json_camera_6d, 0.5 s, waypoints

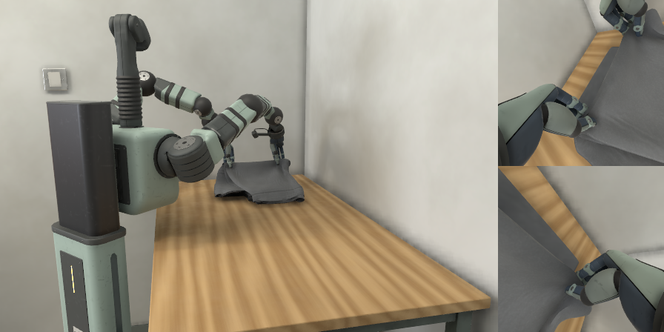R 116 -14 1620, 19 98 2, 2 -2 100, 2, tips 14 25 105, 18 41 105, 4 39 105, -10 39 103. L -71 -2 1591, 19 98 2, -25 7 -97, 2, tips 16 -28 105, 19 -45 106, 2 -40 107, -10 -39 103. Base. Camera 419, -1 -98 -20
{"right": {"position": [0.116, -0.014, 1.620], "rotation": [-0.982, 0.188, 0.021, 0.017, -0.022, 1.000], "gripper": 0.002, "thumb": [0.014, 0.025, 0.105], "index": [0.018, 0.041, 0.105], "middle": [0.004, 0.039, 0.105], "ring": [-0.010, 0.039, 0.103]}, "left": {"position": [-0.071, -0.002, 1.591], "rotation": [0.950, -0.179, -0.257, -0.249, 0.067, -0.966], "gripper": 0.002, "thumb": [0.016, -0.028, 0.105], "index": [0.019, -0.045, 0.106], "middle": [0.002, -0.040, 0.107], "ring": [-0.010, -0.039, 0.103]}, "base": [0.000, 0.000, 0.000]}

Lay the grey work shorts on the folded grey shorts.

{"right": {"position": [0.115, -0.010, 1.628], "rotation": [-0.980, 0.196, 0.020, 0.018, -0.009, 1.000], "gripper": 0.000, "thumb": [0.017, 0.060, 0.088], "index": [0.015, 0.020, 0.094], "middle": [0.004, 0.028, 0.099], "ring": [-0.011, 0.039, 0.102]}, "left": {"position": [-0.074, 0.002, 1.600], "rotation": [0.951, -0.175, -0.254, -0.248, 0.054, -0.967], "gripper": 0.001, "thumb": [0.017, -0.063, 0.087], "index": [0.016, -0.023, 0.095], "middle": [0.005, -0.028, 0.099], "ring": [-0.010, -0.039, 0.102]}, "base": [0.000, 0.000, 0.000]}
